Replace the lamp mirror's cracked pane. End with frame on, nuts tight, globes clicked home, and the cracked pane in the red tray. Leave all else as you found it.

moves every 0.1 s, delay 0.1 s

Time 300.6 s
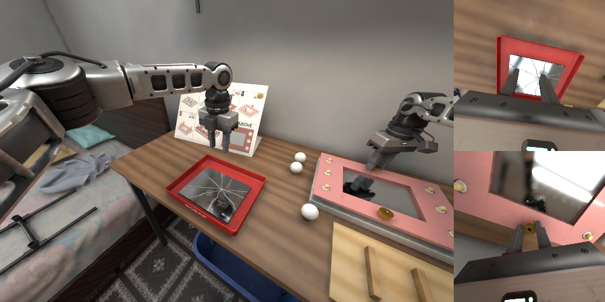C536 R631585349500600500400500494025e614522280 L499570355500600499584500445042e443513310 E506536

hold
hold
hold
R500500500500496500500
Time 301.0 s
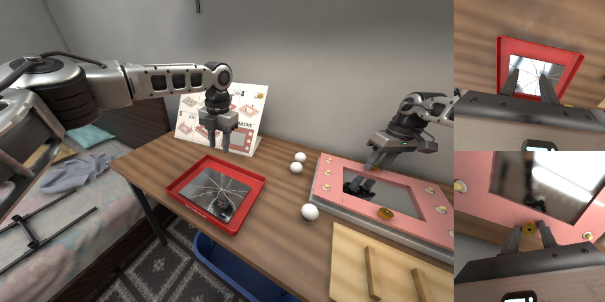C536 R631585349500600500400500494038e614522280 L499570355500600499584500445042e443513310 E506536

R500500500500477500500
R500500500500456500500
R500500500500446500500
R500500500500444500500
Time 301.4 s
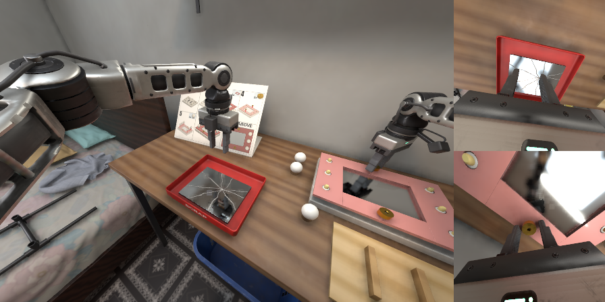C536 R631585349500600500412500453038e614523280 L499570355500600499584500445042e443513310 E506536

R500500500500443500500
R500500500500443500500
R500500500500444500500
R500500500500444500500
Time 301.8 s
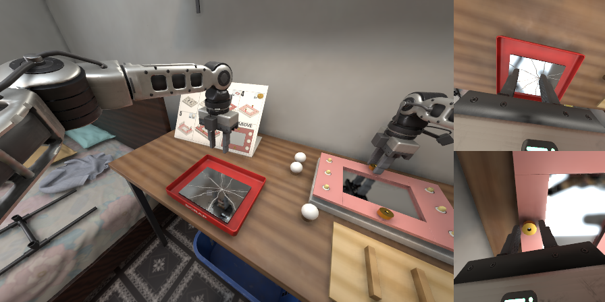C536 R631585349500600500476500403038e614524280 L499570355500600499584500445042e443513310 E506536

R500500500500444500500
R500500500500444500500
R500500500500443500500
R500500500500443500500
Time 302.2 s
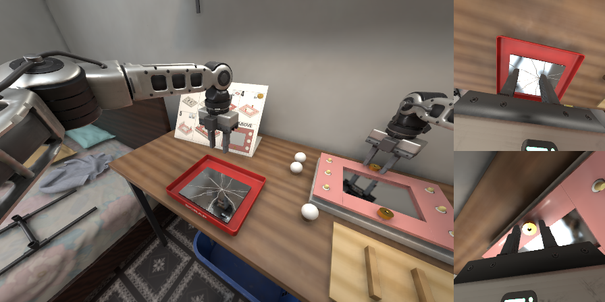C536 R631585349500600500555500417038e614525280 L499570355500600499584500445042e443513310 E506536

R500500500501444500500e502499499
R500500500501444500500
R500500500500444500500
R500500500500444500500
